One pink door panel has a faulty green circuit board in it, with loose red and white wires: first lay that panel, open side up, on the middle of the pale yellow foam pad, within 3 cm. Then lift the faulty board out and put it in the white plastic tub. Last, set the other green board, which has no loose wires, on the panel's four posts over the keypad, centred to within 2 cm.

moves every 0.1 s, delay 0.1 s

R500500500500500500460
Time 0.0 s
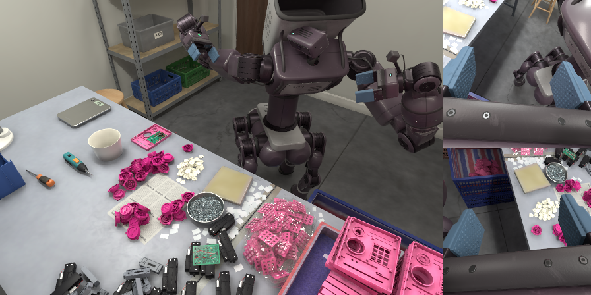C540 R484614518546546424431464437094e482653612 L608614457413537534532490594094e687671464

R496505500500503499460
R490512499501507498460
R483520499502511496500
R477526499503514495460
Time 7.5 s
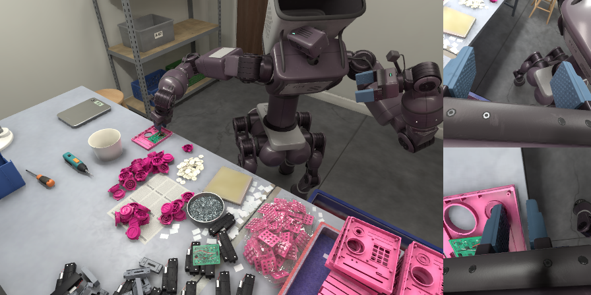C540 R425701521474595520561500580024e461654595 L608614457413537534532490594094e687671464

hold
hold
hold
hold
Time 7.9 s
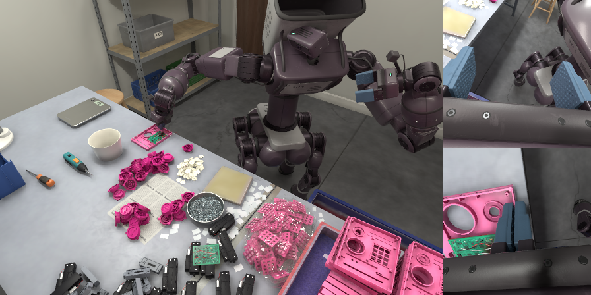C540 R425701521474595520561500580001e462654595 L608614457413537534532490594094e687671464

hold
R500487500e494479501
R501474498500498500500e491467500
R504464492500493500500e491469499
R509464485500488500500e490467495
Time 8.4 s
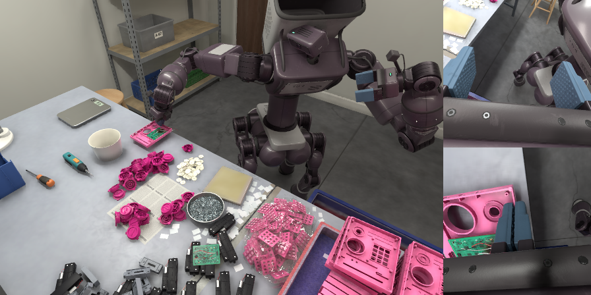C540 R426694521474595520559500581001e460647595 L608614457413537534532490594094e687671464

R514469475500483500500e486463489
R518476470500481500500e485472485
R520484465500481500500
R521489462500481500500
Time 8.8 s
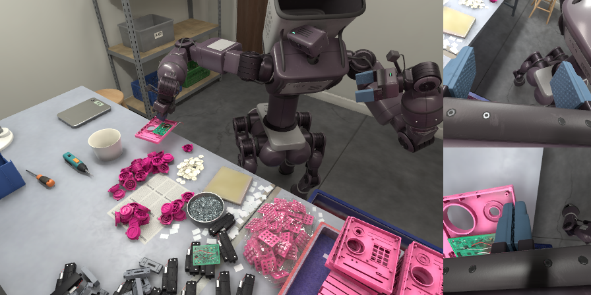C540 R432681510470594513537500593001e454634591 L608614457413537534532490594094e687671464

R522492461500480500500
R522495461500480500500
R522498460500481500500
R522500460500481500500
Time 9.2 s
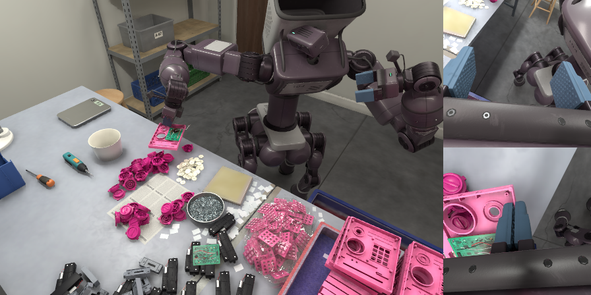C540 R441678494467594504510499600001e447632579 L608614457413537534532490594094e687671464

R523500461500481500500
R524500462500481499500
R525500462500481499500
R525500462500481500500e488493461
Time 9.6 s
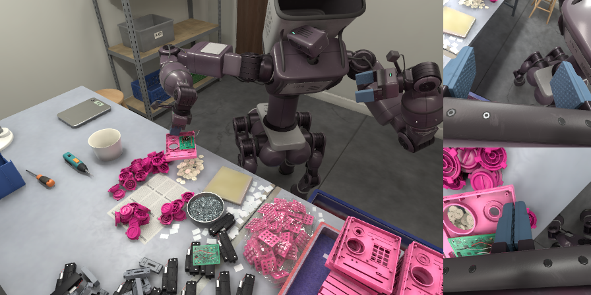C540 R451678477468595495482499598001e440631564 L608614457413537534532490594094e687671464

R526500462499481500500e490491461
R527500463499480500500
R528500465500480500500
R529500466500481499500e497498459
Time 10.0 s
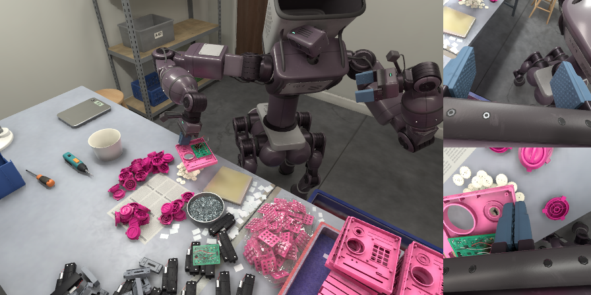C540 R463678462470594486454499589001e436628546 L608614457413537534532490594094e687671464

R531502466500481499500e498497460
R531505467500481500500
R530511467500481500500
R528515468499481499500
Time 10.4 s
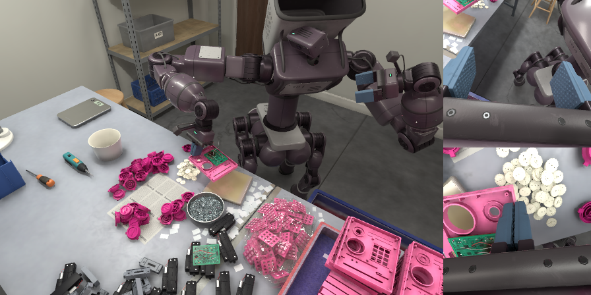C540 R476680447475594479432498573001e435626528 L608614457413537534532490594094e687671464

R525519471499481499500
R522521473500482500500
R517518478500486500500
R511513485499490499500
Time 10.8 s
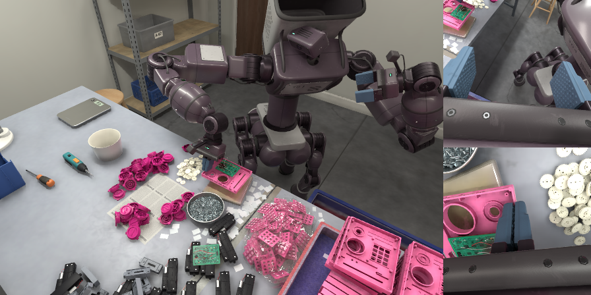C540 R486688435481595473415498552001e438620511 L608614457413537534532490594094e687671464

R505507494
R501503498500498499500
hold
R500500500500500500500
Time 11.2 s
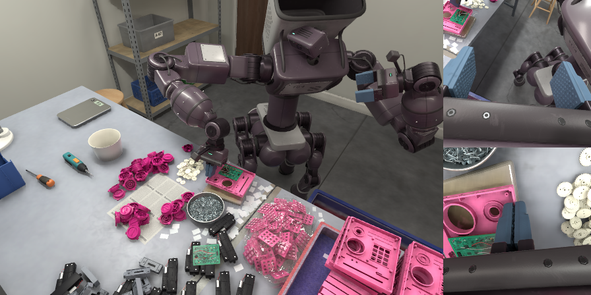C540 R488691433484595472411499546001e440618506 L608614457413537534532490594094e687671464

hold
hold
R498508502
R496515503e502496497
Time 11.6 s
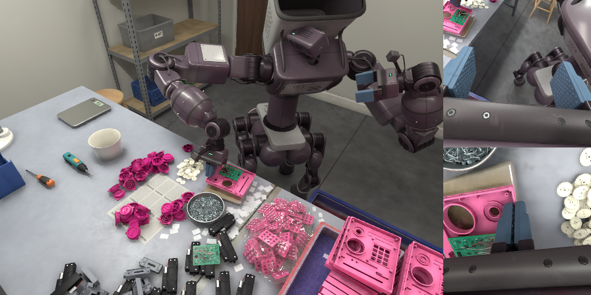C540 R488692433484594471411499546001e440618506 L608614457413537534532490594094e687671464

R497517502
R499513501
R500507501
hold
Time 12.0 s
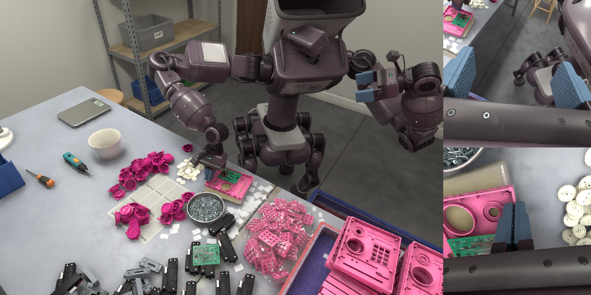C540 R487697433484594471411499546001e441616504 L608614457413537534532490594094e687671464

R500503500
hold
hold
R500503500
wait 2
R500501500500500500514
R500500500
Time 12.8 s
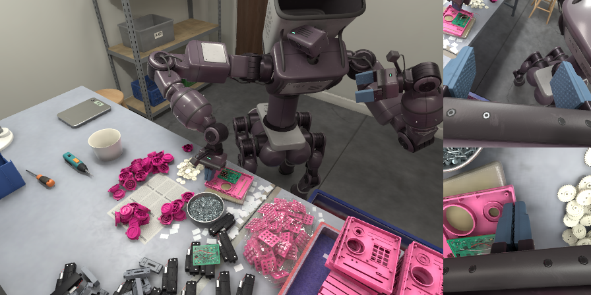C540 R487697433484594471411499546001e441616504 L608614457413537534532490594094e687671464

hold
L500500500
hold
hold
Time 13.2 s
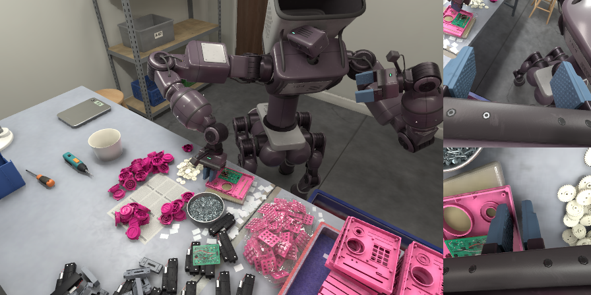C540 R487697433484594471411500546015e441617505 L608614457413537534532490594094e687671464

R500500500
hold
hold
R500490500500500500540
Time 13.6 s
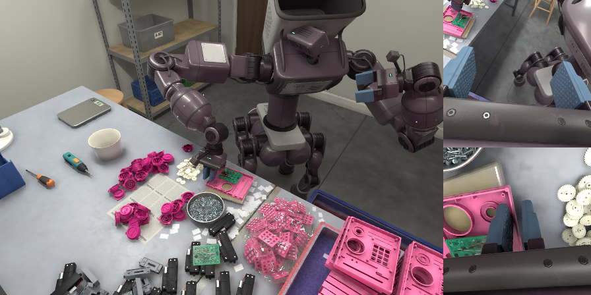C540 R487697434484594471411499546015e441617505 L608614457413537534532490594094e687671464

R502479500500500500540
R512474502500500500540
R524476504500500500540
R534486505500500500540
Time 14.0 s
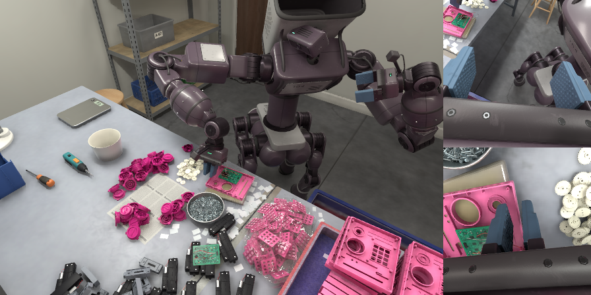C540 R489689434485594471411500546016e440618507 L608614457413537534532490594094e687671464

R537497506501500500540
R532503506501500500540
R523503504500500500534
R512502502
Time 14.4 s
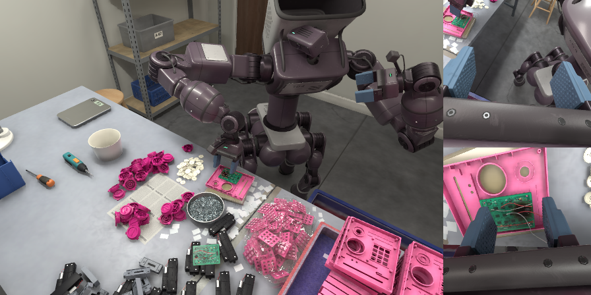C540 R503686436484595472411499547065e444613497 L608614457413537534532490594094e687671464

hold
hold
hold
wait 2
R501510498
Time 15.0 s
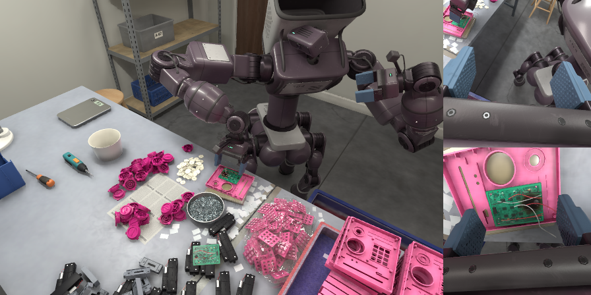C540 R506687437484595471411500547089e446612494 L608614457413537534532490594094e687671464

R502520497500501500500
R502521497
R501515499
R500507500
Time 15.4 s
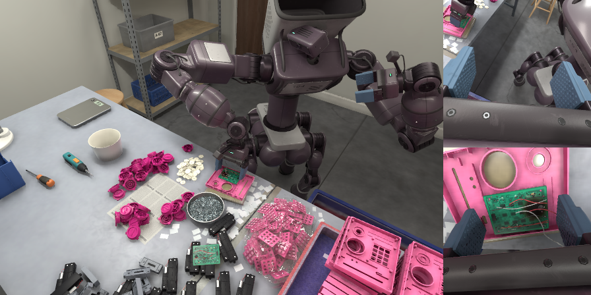C540 R506693436484595472412499547089e448610490 L608614457413537534532490594094e687671464

hold
hold
hold
hold
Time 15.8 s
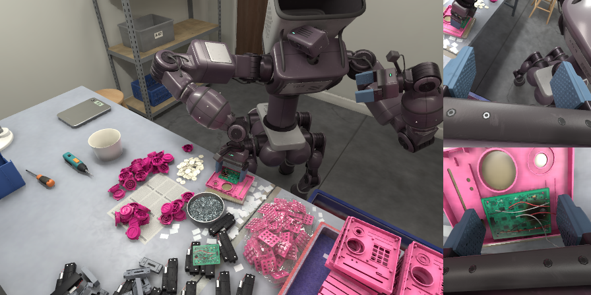C540 R506695436484595471412499547089e449610489 L608614457413537534532490594094e687671464

hold
R500500500500500500477
hold
hold
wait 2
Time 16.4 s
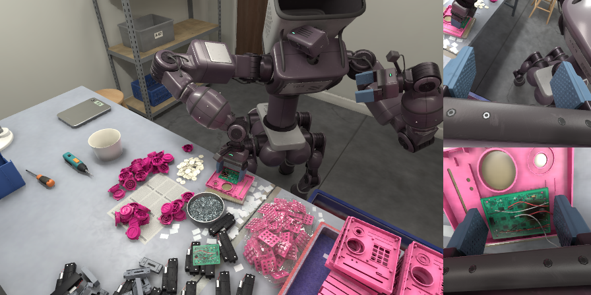C540 R506695436484595471412500547078e449610489 L608614457413537534532490594094e687671464

hold
hold
hold
R500488500
R499474500
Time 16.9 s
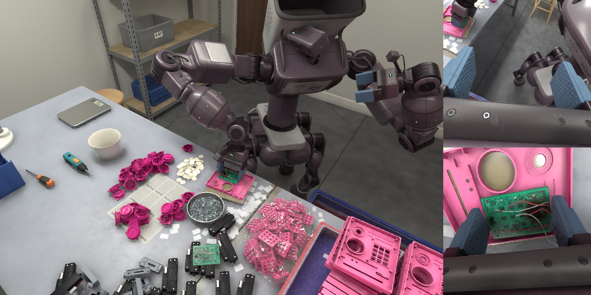C540 R506694436484595472412499547077e449610489 L608614457413537534532490594094e687671464

R496461502500502500500
R491454503500505500500
R484452505500507500500e487514528
R477454507501507500500e486516530
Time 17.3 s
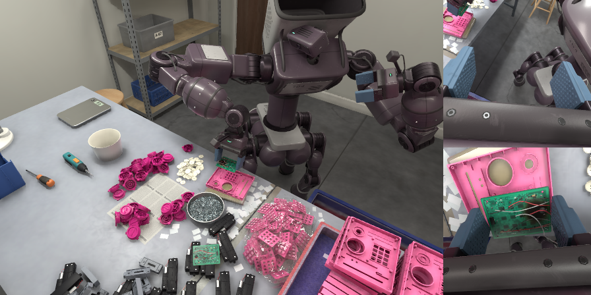C540 R503675437483594472415500552077e442615500 L608614457413537534532490594094e687671464

R466461511501508500500e487519535
R458470512500508500500e487524539
R452480515501508500500
R449487515501508500500
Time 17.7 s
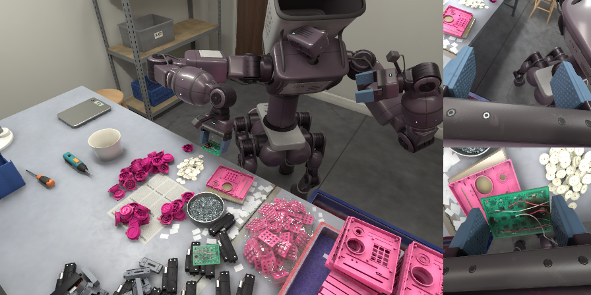C540 R489662441481595474420500560077e438622512 L608614457413537534532490594094e687671464

R447493516500508501500
R447497516500508501500
R447499516500509500500e500515536
R447500516501508500500
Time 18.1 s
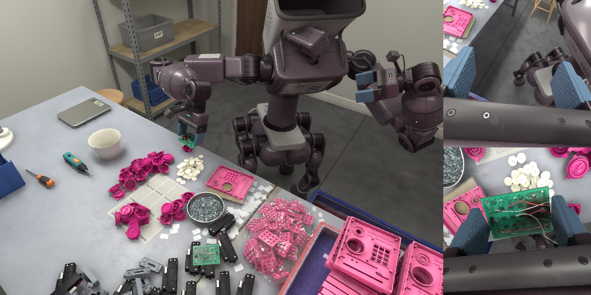C540 R467660448479595477427500569077e435633529 L608614457413537534532490594094e687671464

R447500517500508500500
R447500516500508501500
R447500515500508501500
R448499516501508500500
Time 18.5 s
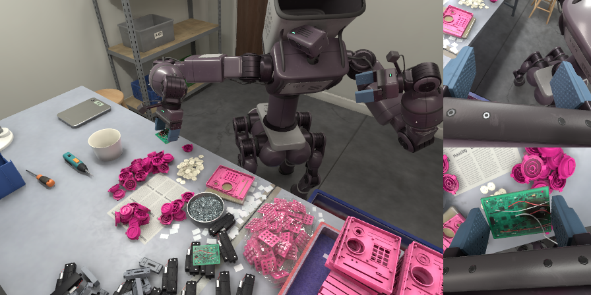C540 R445660454476595480436500577077e436638543 L608614457413537534532490594094e687671464

R448500517501508500500
R448500516500508500500
R448500516500508500500
R448500516500508500500
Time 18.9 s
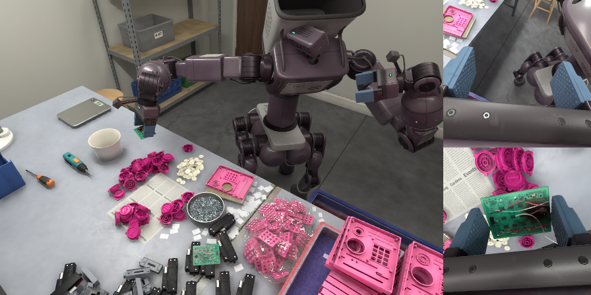C540 R423660461475595484445500584077e437640550 L608614457413537534532490594094e687671464

R448501516500508501500
R448502516500508501500
R448503515500507500500
R448503515500507500500
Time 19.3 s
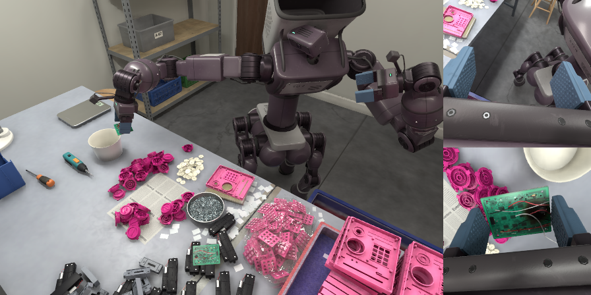C540 R401660467474596487455500589077e437640553 L608614457413537534532490594094e687671464

R450504514500508501500
R454505514500507501500
R464505510500505501500
R474505507500504501500
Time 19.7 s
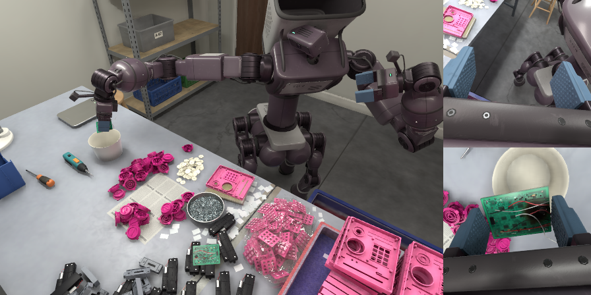C540 R381663474473596490464500593077e437638551 L608614457413537534532490594094e687671464

R486502503
R495500500500501500500
R500499499
hold
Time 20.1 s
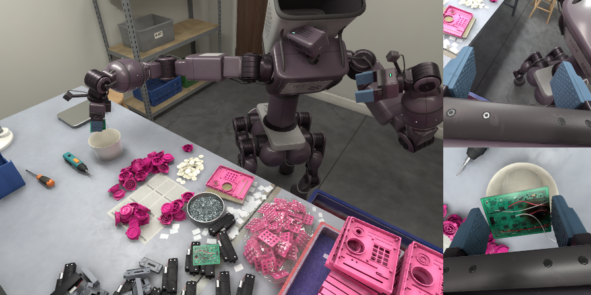C540 R376663475472596491467500594077e436638549 L608614457413537534532490594094e687671464

hold
R503508500502500496500
R506516500503500492500
R508524500504500487500
R509529501505500484500
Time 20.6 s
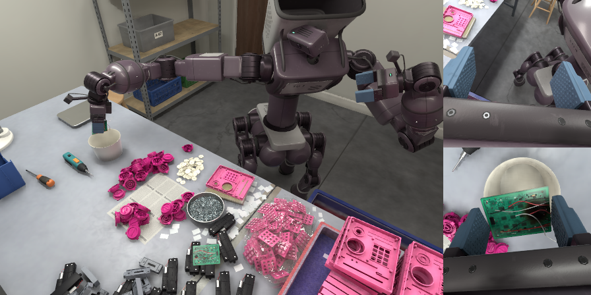C540 R377668475480598494467499594077e436639546 L608614457413537534532490594094e687671464

R509533501505500485500
R507534500504500489500
R504529501502500494500
R502523501
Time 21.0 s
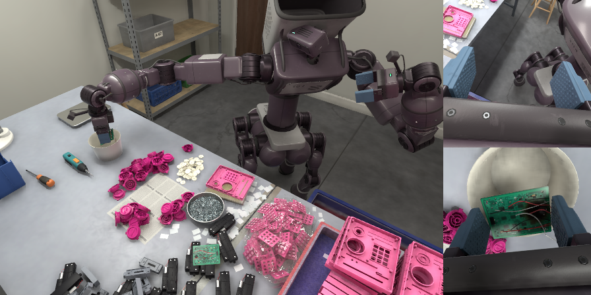C540 R380680475497600500467499594077e436641542 L608614457413537534532490594094e687671464

R499522503
R497524503504500501500
R497519503e501508498
Re501504500
